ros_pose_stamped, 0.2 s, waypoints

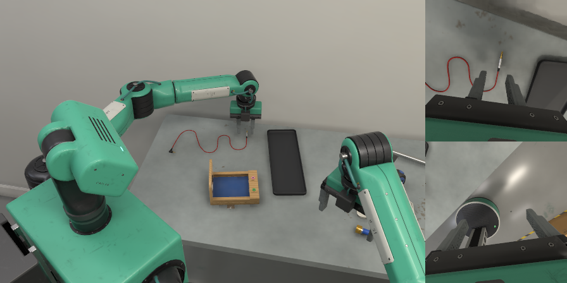R 475 -326 295, 0 0 -100, 0 -100 0, 110. L 769 232 44, -1 0 -100, 63 -78 -1, 36. Base. Camera -95 -530 1047, 50 54 -68, 71 -71 -5
right_pose: {position: {x: 0.4755, y: -0.3264, z: 0.2949}, orientation: {x: -1.000, y: 0.000, z: 0.001, w: 0.001}}
right_gripper: {position: 0.1100}
left_pose: {position: {x: 0.7691, y: 0.2319, z: 0.0444}, orientation: {x: -0.943, y: -0.334, z: 0.006, w: 0.002}}
left_gripper: {position: 0.0365}
base: {forward: 0.0000, left: 0.0000, turn_left: 0.000}

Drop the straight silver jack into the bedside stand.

right_pose: {position: {x: 0.4756, y: -0.3263, z: 0.2949}, orientation: {x: -1.000, y: 0.000, z: 0.000, w: 0.000}}
left_pose: {position: {x: 0.7697, y: 0.2299, z: 0.0364}, orientation: {x: -0.941, y: -0.338, z: 0.004, w: -0.001}}
